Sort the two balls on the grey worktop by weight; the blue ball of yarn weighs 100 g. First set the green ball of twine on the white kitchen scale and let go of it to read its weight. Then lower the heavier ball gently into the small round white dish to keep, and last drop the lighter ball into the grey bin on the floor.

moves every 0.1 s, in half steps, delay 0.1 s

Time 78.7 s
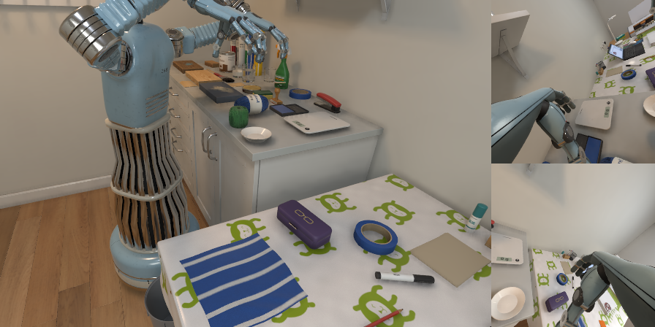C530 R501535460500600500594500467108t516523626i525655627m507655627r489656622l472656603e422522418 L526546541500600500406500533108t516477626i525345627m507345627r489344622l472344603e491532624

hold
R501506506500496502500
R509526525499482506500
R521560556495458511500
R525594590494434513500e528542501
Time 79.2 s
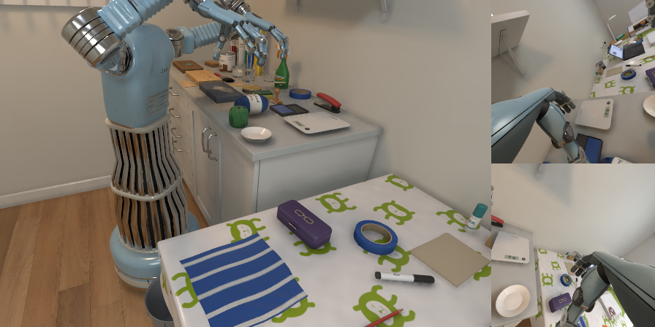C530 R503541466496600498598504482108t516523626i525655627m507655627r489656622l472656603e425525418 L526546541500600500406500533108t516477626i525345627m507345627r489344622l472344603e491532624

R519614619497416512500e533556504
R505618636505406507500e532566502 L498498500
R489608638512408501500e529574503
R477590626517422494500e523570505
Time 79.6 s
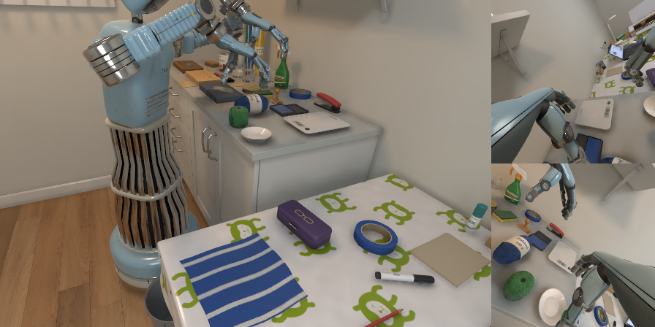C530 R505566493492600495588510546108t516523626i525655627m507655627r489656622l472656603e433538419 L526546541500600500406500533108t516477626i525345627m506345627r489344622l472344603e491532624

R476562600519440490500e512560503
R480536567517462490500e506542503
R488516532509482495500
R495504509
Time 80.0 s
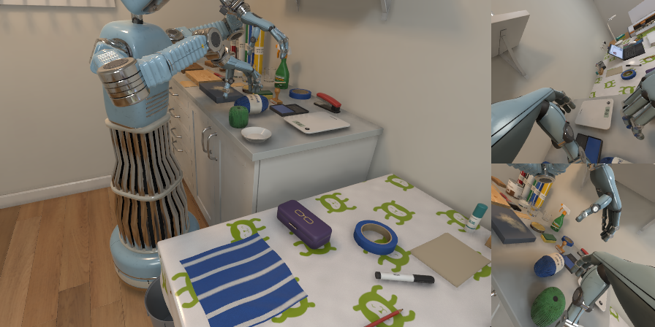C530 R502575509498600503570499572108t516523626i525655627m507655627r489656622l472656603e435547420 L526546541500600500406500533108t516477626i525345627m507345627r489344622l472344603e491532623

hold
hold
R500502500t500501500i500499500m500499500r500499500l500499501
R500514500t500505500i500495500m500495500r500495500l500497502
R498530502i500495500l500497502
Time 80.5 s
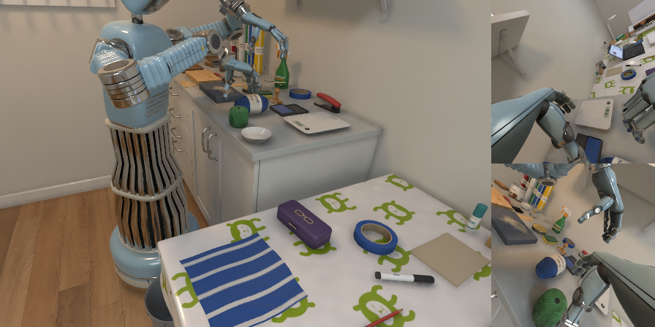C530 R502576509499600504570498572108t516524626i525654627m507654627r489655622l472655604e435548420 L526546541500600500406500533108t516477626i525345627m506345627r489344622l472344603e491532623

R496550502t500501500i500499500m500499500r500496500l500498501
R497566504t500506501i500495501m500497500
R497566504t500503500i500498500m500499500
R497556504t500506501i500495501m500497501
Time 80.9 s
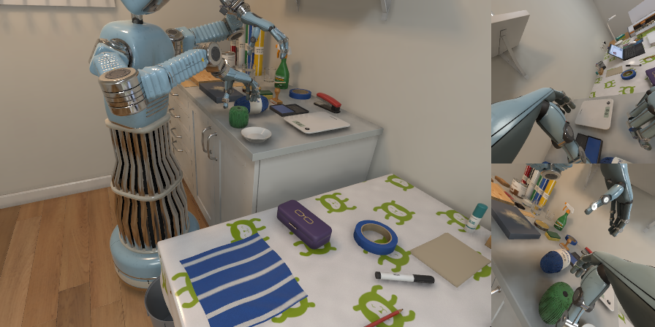C530 R501587510498600504570499572103t516530627i525648628m506650627r489650622l472652605e434555420 L526546541500600500406500533108t516477626i525345627m507345627r489344622l472344603e491532623

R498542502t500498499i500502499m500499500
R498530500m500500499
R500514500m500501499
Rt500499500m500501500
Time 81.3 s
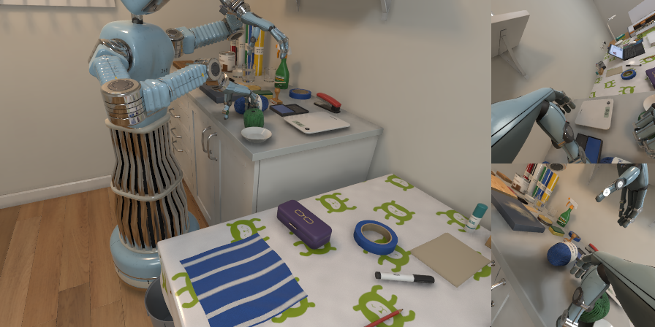C530 R501596510498600504570499572103t516529626i525649627m506649627r489650622l472652605e433559420 L526546541500600500406500533108t516477626i525345627m506345627r489344622l472344603e491532623

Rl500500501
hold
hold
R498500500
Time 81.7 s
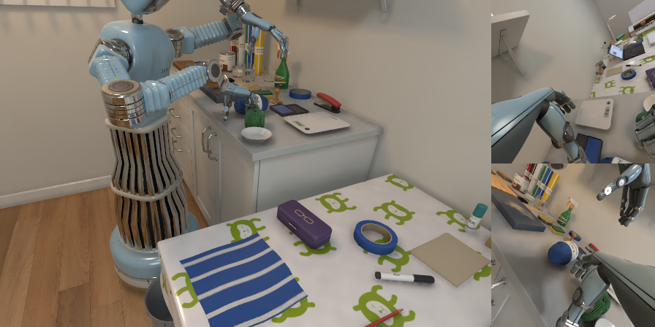C530 R501596510498600504570499572104t516529626i525649627m506650627r489650622l472653606e433559420 L526546541500600500406500533108t516477626i525345627m507345627r489344622l472344603e491532623

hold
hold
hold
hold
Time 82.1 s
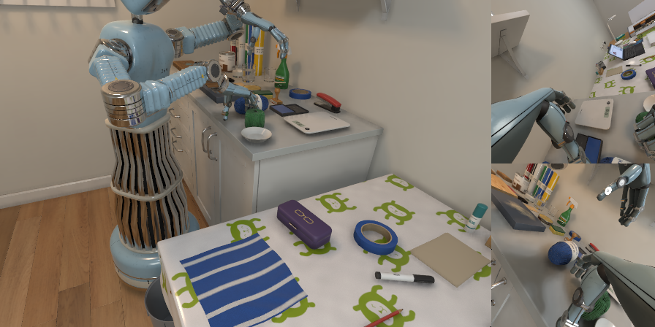C530 R501596510498600504570499572104t516529626i525649627m506650627r489650622l472652606e433559420 L526546541500600500406500533108t516477626i525345627m506345627r489344622l472344603e491532623

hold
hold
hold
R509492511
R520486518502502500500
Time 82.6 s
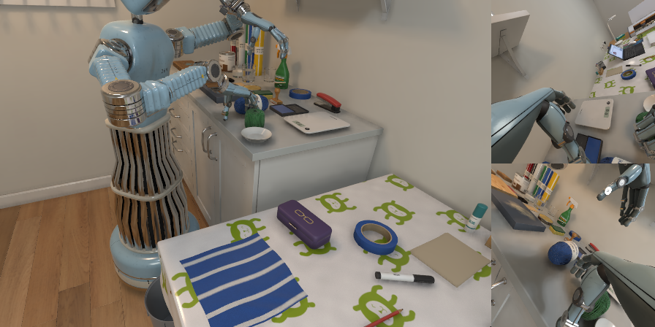C530 R501596510498600504570499572104t516529626i525649627m506650627r489650622l472652606e434559420 L526546541500600500406500533108t516477626i525345627m506345627r489344622l472344603e491532623

R535488506500508500500
R545492488500514498500
R547500472500514498500
R542510463502512500500
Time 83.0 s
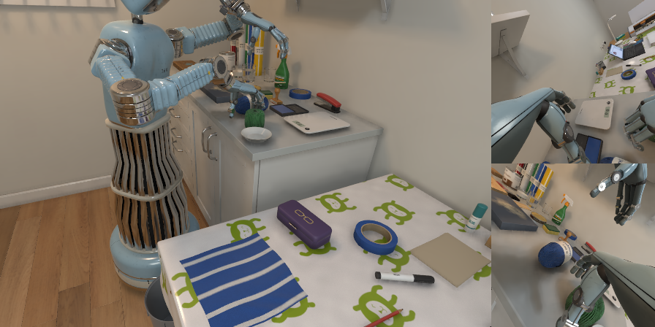C530 R509594510499600504574498567104t516529626i525649627m506650627r489650622l472652606e438559423 L526546541500600500406500533108t516477626i525345627m506345627r489344622l472344603e491532623

R534512466500508500500
R523508475500506498500
R511504489
hold
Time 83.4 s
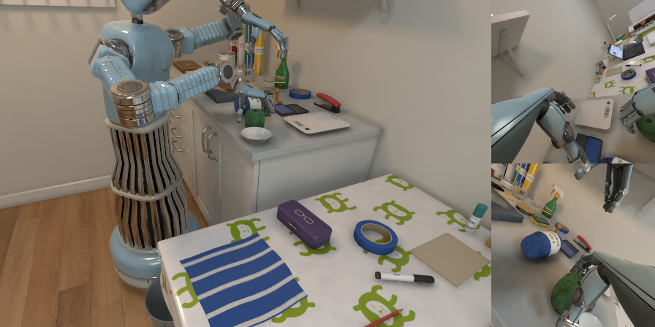C530 R516596503499600504578498562104t516529626i525649627m506650627r489650622l472652606e437560422 L526546541500600500406500533108t516477626i525345627m507345627r489344622l472344603e491532623

hold
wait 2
Rt500502501i500494500m500495500r500495500l500497500
R500502500t500503502l500496500
Rt500504500i500494500m500495500r500495500l500496499
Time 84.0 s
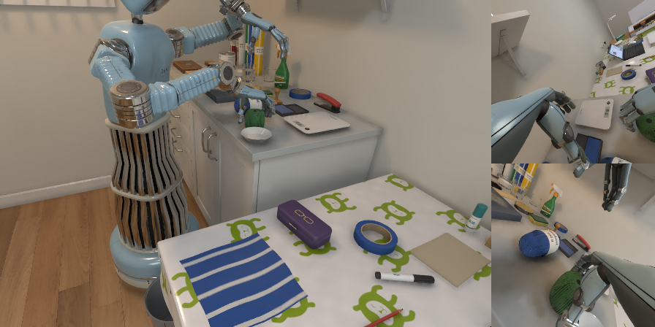C530 R516596503500600504578497562098t516530627i525645627m506646627r489646622l472648607e437560422 L526546541500600500406500533108t516477626i525345627m507345627r489344622l472344603e491532623

R498502500t500506499i500494500m500495500r500495500l500496499
R498502500i500494500m500495500r500495500l500496500
R500502500t500504498i500494500m500495500r500495500l500495500
R500502500t500504499i500494500m500495500r500495500l500495500
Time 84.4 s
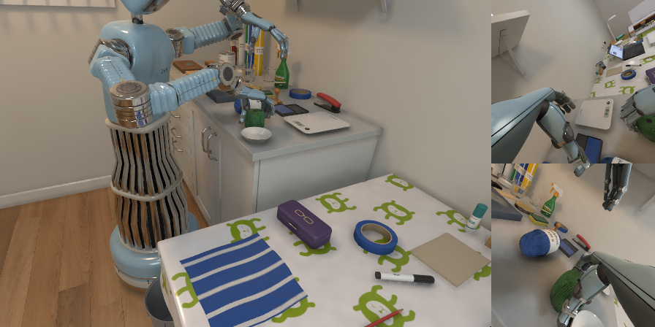C530 R516597503500600504578497562086t516536627i525637627m506640627r489640622l473643607e437561422 L526546541500600500406500533108t516477626i525345627m507345627r489344622l472344603e491532623

R500502500t500504500i500494500m500495500r500495500l500496500
Rt500505500i500494500m500495500r500495500l500496500
Rt500499500i500500501m500495500r500495500l500496500
Rt500501500i500498501m500499500r500493500l500493499
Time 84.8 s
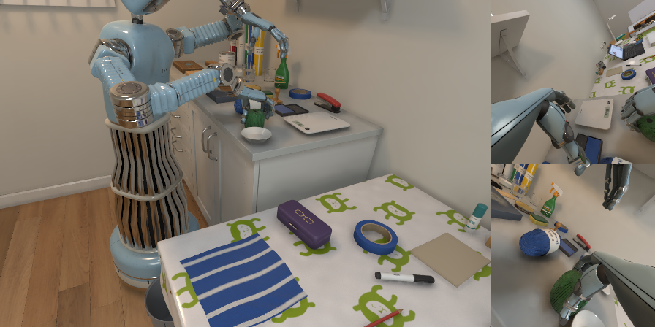C530 R516597503500600504578497562078t516540627i525634627m506634627r489633622l473636607e437561422 L526546541500600500406500533108t516477626i525345627m507345627r489344622l472344603e491532623

Rt500503501i500496501r500495500
Rt500507501i500494500m500499500
Rt500508501i500494500m500498500
Rm500497500
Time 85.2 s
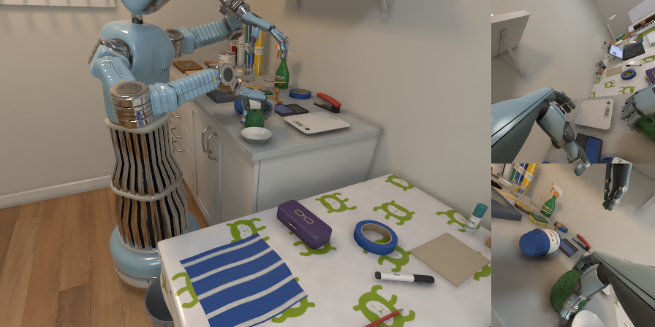C530 R516597503500600504578497562075t516542628i525633627m506635627r489629622l473631606e437561422 L526546541500600500406500533108t516477626i525345627m506345627r489344622l472344603e491532623

Ri499493500
R500498500 L500498502
R502484502 L504488514
R508464503 L507474525
R527446509500502500500 L511462537
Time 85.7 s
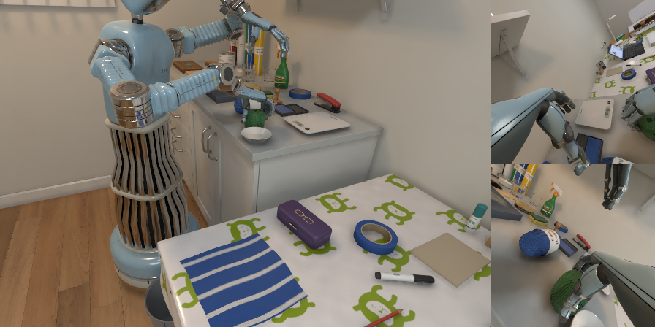C530 R517595503500600504578498562075t516542628i525633627m506634627r489629622l473631606e438559423 L527544543500600500406500533108t516477626i525345627m507345627r489344622l472344603e489531625

R550442514500506500500 L514454547
R573450521500508500500 L516452550
R592460525500508500500e567476554 L516450550
R600472526500510500500e566478560 L516452548
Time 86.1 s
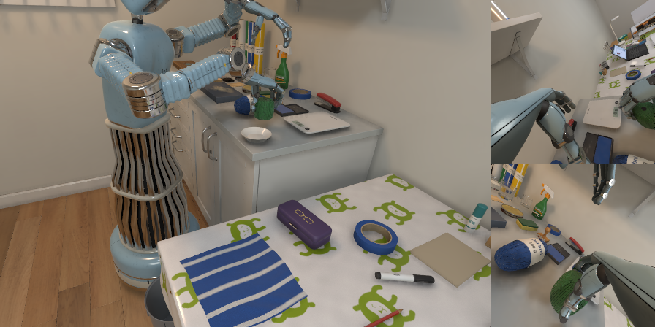C530 R529584507499600504581498559075t516542628i525633627m506634627r489629622l473631606e450554431 L531535553500600500406500533108t516477626i525345627m507345627r489344622l472344603e484527631

R602482526500510498500e563484567 L514454545
R602492526500510498500e559490573 L510464535
R604496526500512498500e556490580 L507474525
R604500526500512496500e555488588 L504488514
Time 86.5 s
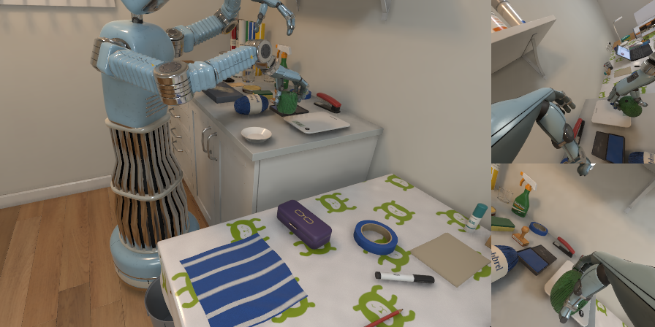C530 R552581512498600505585499553075t516542628i525633627m506634627r489629622l473631606e464550447 L534526562500600500406500533108t516477626i525345627m506345627r489344622l472344603e480525633

R604504526500512496500 L500496504
R595510523500510496500
R581518520500508496500
R552526514500506496500
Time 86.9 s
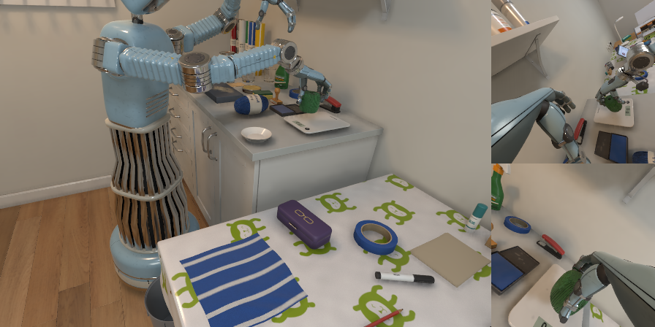C530 R573582517499600505588499547075t516542628i525633627m506634627r489629622l473631606e474548469 L534525563500600500406500533108t516477626i525345627m507345627r489344622l472344603e480525633

R527526505
R512516499500504496500
hold
hold
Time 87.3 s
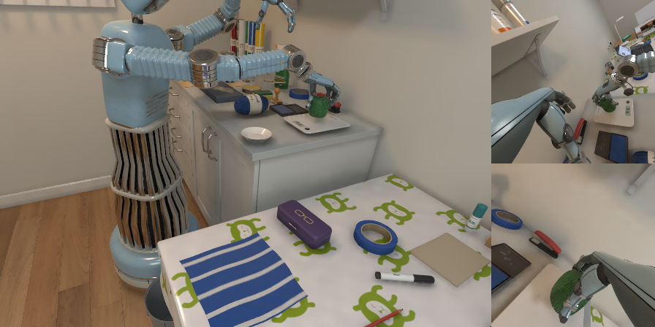C530 R579587518500600505589498545075t516542628i525633627m506634627r489629622l473631606e475549475 L534525563500600500406500533108t516477626i525345627m507345627r489344622l472344603e480525633

hold
R500506500
R502512502
R502516502
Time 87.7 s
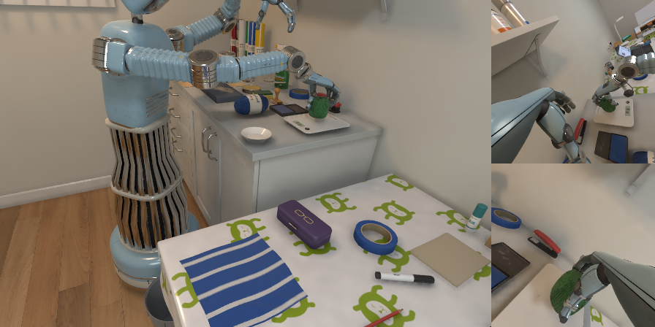C530 R579588518501600504589498545075t516542628i525633627m506634627r489629622l473631606e475550475 L534525563500600500406500533108t516477626i525345627m507345627r489344622l472344603e480525633

R502516502
R502516502
R502512502
R500508500
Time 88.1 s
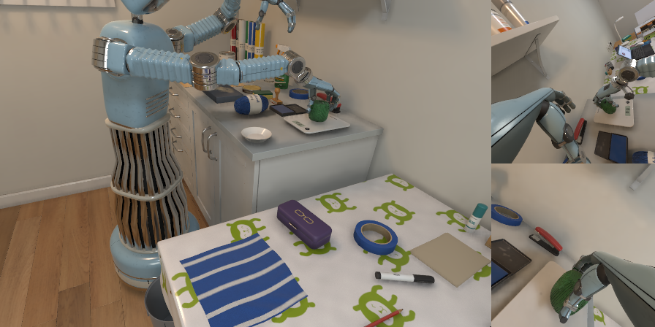C530 R580592518500600504589498545075t516542628i525633627m506634627r489629622l473631606e475551477 L534525563500600500406500533108t516477626i525345627m506345627r489344622l472344603e480525633

R498504500t500504500i499495500
Rt500501500i500498500m500499500
R500498500t500499500i500501500m500501500r500501500l500501500
R500496500t500497500i500503500m500503500r500504500l500504500
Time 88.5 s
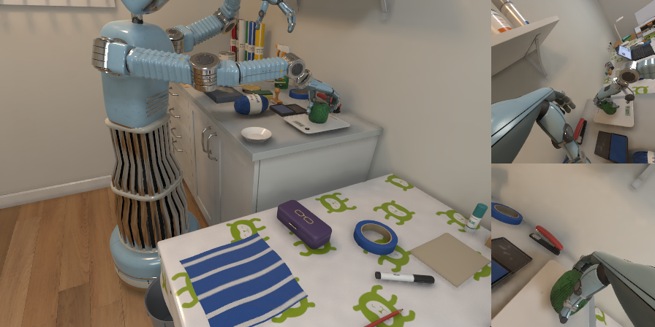C530 R580592518501600504589497545076t516541628i525634627m506635627r489629622l473631606e475552477 L534525563500600500406500533108t516477626i525345627m506345627r489344622l472344603e480525633

Rt500495500i500505500m500505500r500506500l500505500
R498496498t500490501i500515500m500515500r500517500l500518501
R498496498t501492499m500512500l499520498
Rt500493498i500508500r500511500l499514496
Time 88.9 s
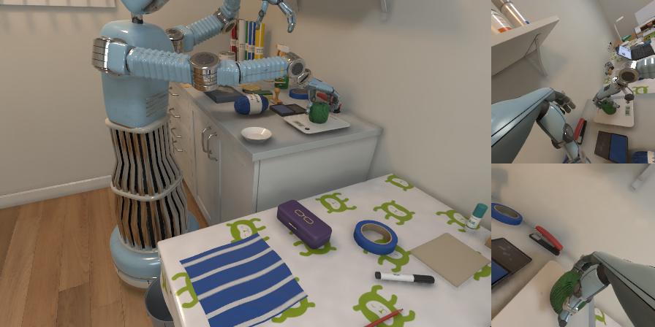C530 R580592518501600504589497545096t516534629i525646628m506646627r489642623l472648607e475551477 L534525563500600500406500533108t516477626i525345627m507345627r489344622l472344603e480525633

R500496500m500501500r500505500l501499502
Rr500503500l501498502
hold
hold
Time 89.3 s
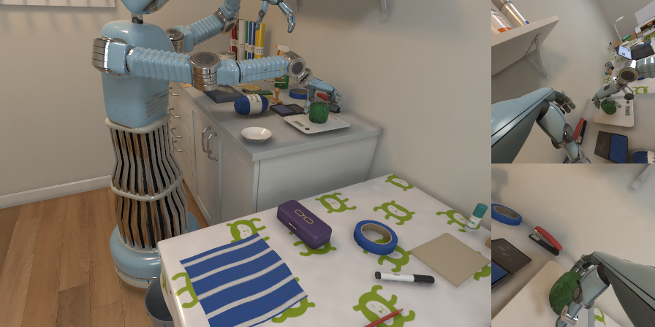C530 R580591518501600504589498545103t516530627i525650627m506650627r489650623l472652606e475551477 L534525563500600500406500533108t516477626i525345627m507345627r489344622l472344603e480525633

hold
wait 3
R498500500t500502502i500495500m500495500r500495500l500495500
R498502500t500504501
Rt500506500i500495500m500495500r500495500l500496499
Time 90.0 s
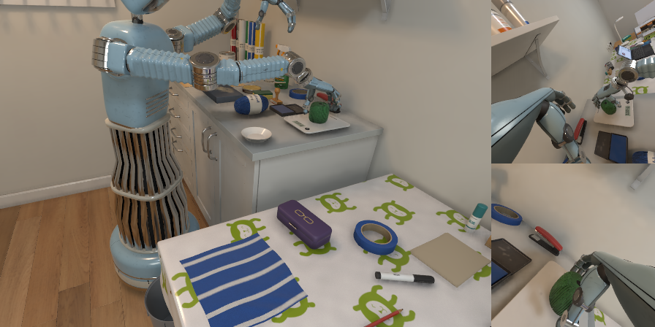C530 R580591519501600504589498545100t516530627i525647627m506647627r489647623l473649607e475551477 L534525563500600500406500533108t516477626i525345627m506345627r489344622l472344603e480525633

R500502500t500505499i500495500m500495500r500495500l500496499
R500502500i500495500m500495500r500495500l500495500
R498502500t500503498i500495500m500495500r500495500l500495500
Rt500504499i500495500m500495500r500495500l500495500
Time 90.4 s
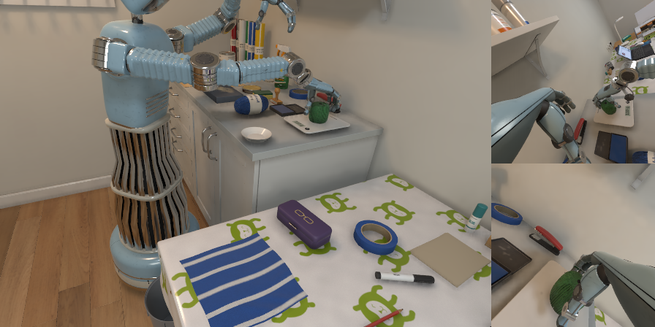C530 R580592519501600504589497545090t516534627i525640627m506640627r489640622l473642606e475552477 L534525563500600500406500533108t516477626i525345627m506345627r489344622l472344603e480525633

R500502498t500503500i500495500m500495500r500495500l500495500
Rt500505500i500495500m500495500r500495500l500495500
Rt500505500i500495500m500495500r500495500l500495500
Rt500499500i500499500m501500500r500495500l500495500
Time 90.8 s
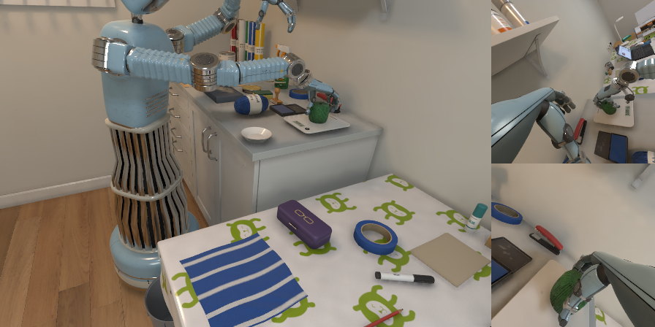C530 R580592518501600504589497545078t516540627i525634627m506635627r489634622l473635606e475552477 L534525563500600500406500533108t516477626i525345627m507345627r489344622l472344603e480525633

Rt500501500i500498500m500499500l500498500
Rt500504501i499496501m500497500
Rt500507501i499495501
hold
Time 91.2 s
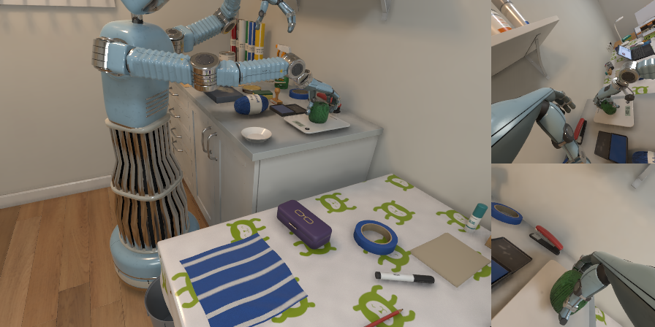C530 R580592519501600504589497545077t516541628i525634627m506635627r489630622l473632606e475552477 L534525563500600500406500533108t516477626i525345627m506345627r489344622l472344603e480525633

Rt500506500i500494500m500496500r500498500l500499500
R498496500
R496482499500498500500
R491466495500496500500m500495500
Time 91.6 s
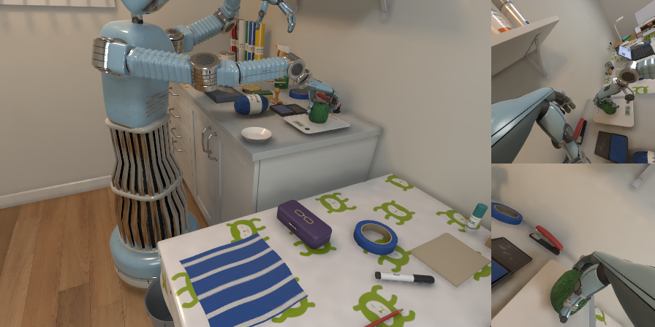C530 R580592518500600504589498545075t516543628i525634627m506635627r489629622l473631606e475551476 L534525563500600500406500533108t516477626i525345627m506345627r489344622l472344603e480525633

R474452483500490500500
R454448469500482500500
R434456454500474500500
R421468445500466502500e464506406
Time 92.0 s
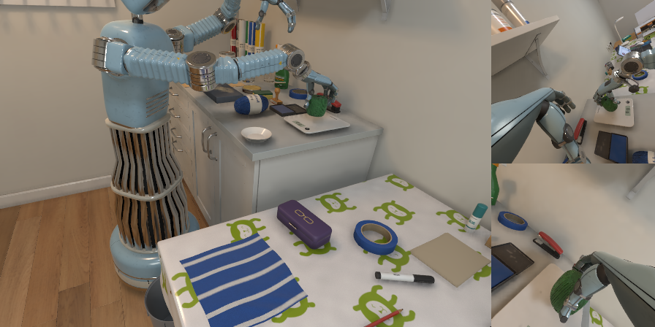C530 R573582514501600504584497554075t516543628i525634627m506635627r489629622l473631606e472550462 L534525563500600500406500533108t516477626i525345627m507345627r489344622l472344603e480525633

R414482442500464502500e461510412
R412490442502464502500e458516421
R410496442502462502500
R412502442500462502500
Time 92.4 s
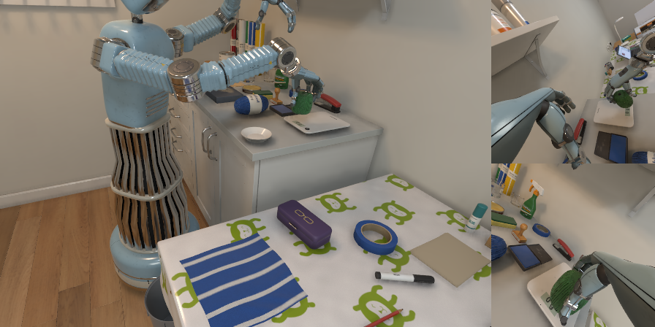C530 R554579502500600504568497573075t516543628i525634627m506635627r489629622l473631606e462554445 L534525563500600500406500533108t516477626i525345627m506345627r489344622l472344603e480525633

R412506442500464502500
R412508442500464504500
R412510440500462504500
R414514442500464502500
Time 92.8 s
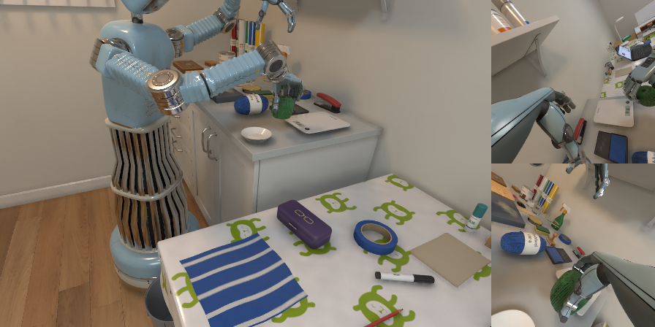C530 R535581490498600504545498589075t516543628i525634627m506635627r489629622l473631606e453558434 L534525563500600500406500533108t516477626i525345627m507345627r489344622l472344603e480525633

R421522449500468502500
R434526458500472502500
R456528473500482502500
R476526485500490502500
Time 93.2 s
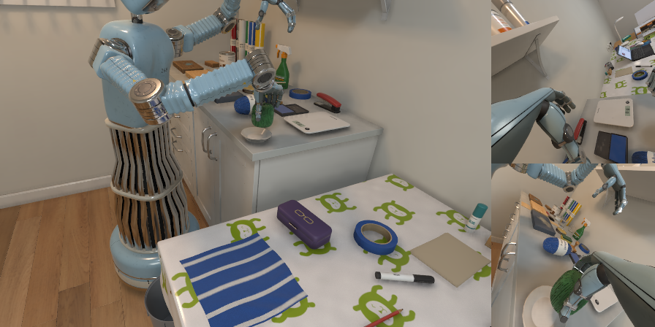C530 R519585480498600503525497597075t516543628i525634627m506635627r489629622l473631606e445562429 L534525563500600500406500533108t516477626i525345627m506345627r489344622l472344603e480525633

R491516495
Re502494498
R498500500498500502500
R498498500
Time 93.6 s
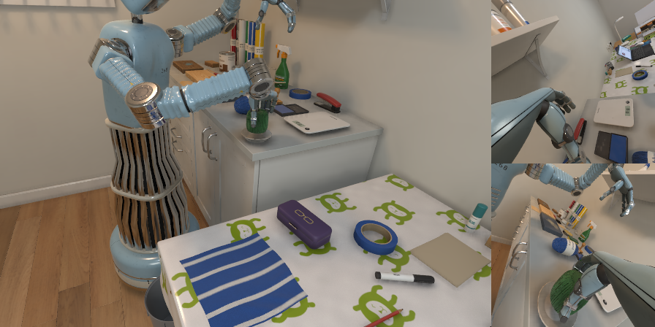C530 R517588479497600503522497598075t516543628i525634627m506635627r489629622l473631606e445562428 L534525563500600500406500533108t516477626i525345627m506345627r489344622l472344603e480525633

hold
R500500500
R500508498
R500516498
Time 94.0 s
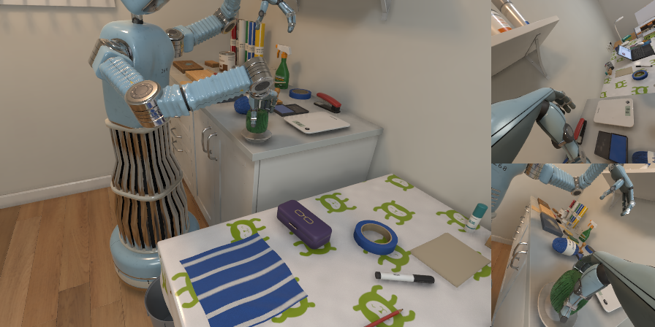C530 R517589479496600503522498598075t516543628i525634627m506635627r489629622l473631606e445563428 L534525563500600500406500533108t516477626i525345627m507345627r489344622l472344603e480525633

R500518498
R500518500
R500518500
R500516500
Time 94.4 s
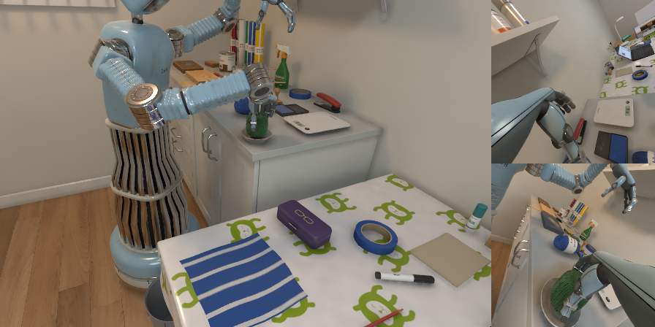C530 R517593479496600503522498597075t516543628i525634627m506635627r489629622l473631606e444565428 L534525563500600500406500533108t516477626i525345627m506345627r489344622l472344603e480525633

R498510500
R498504500t500503500i499495500m500496500
Rt500501500i500498500m500499500
R500498500t500499500i500501500m500501500r500501500l500501500
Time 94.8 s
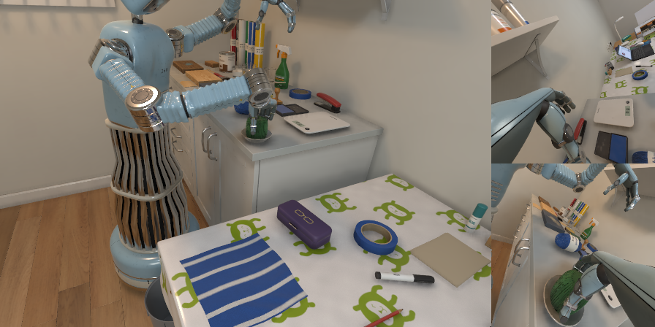C530 R517595479496600503522498597075t516542627i525634627m506635627r489629622l473631606e444566429 L534525563500600500406500533108t516477626i525345627m506345627r489344622l472344603e480525633

R500496500t500497500i500503500m500503500r500504500l500504500
Rt500495499i500505500m500505500r500506500l500505500
R498496500t500488501i500513500m500516500r500520500l500518500
Rt500486500i500515500m500516500r500523500l500520497
